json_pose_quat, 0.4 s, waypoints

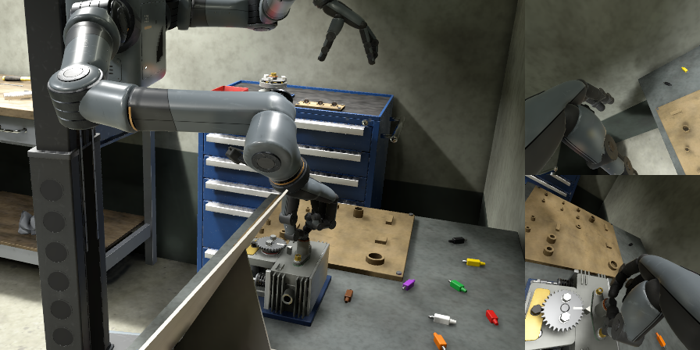R 532 -508 109, 2 4 -100, 68 73 5, 3, tips 17 33 107, 25 60 109, 6 44 74, -13 40 66. L 605 -13 363, 0 0 -100, -100 0 0, 96, tips 17 13 122, 29 -106 123, 6 -107 125, -18 -107 121. Base. Camera 523 -1417 522, -7 95 -32, 99 9 4
{"right": {"position": [0.532, -0.508, 0.109], "rotation": [0.001, 0.366, 0.930, 0.024], "gripper": 0.003, "thumb": [0.017, 0.033, 0.107], "index": [0.025, 0.060, 0.109], "middle": [0.006, 0.044, 0.074], "ring": [-0.013, 0.040, 0.066]}, "left": {"position": [0.605, -0.013, 0.363], "rotation": [0.001, -0.707, 0.707, 0.000], "gripper": 0.096, "thumb": [0.017, 0.013, 0.122], "index": [0.029, -0.106, 0.123], "middle": [0.006, -0.107, 0.125], "ring": [-0.018, -0.107, 0.121]}, "base": [0.000, 0.000, 0.000]}

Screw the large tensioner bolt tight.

{"right": {"position": [0.533, -0.507, 0.108], "rotation": [-0.001, 0.291, 0.957, 0.022], "gripper": 0.000, "thumb": [0.018, 0.037, 0.105], "index": [0.025, 0.054, 0.106], "middle": [0.006, 0.044, 0.072], "ring": [-0.013, 0.040, 0.064]}, "left": {"position": [0.606, -0.012, 0.362], "rotation": [0.000, -0.707, 0.707, 0.000]}}
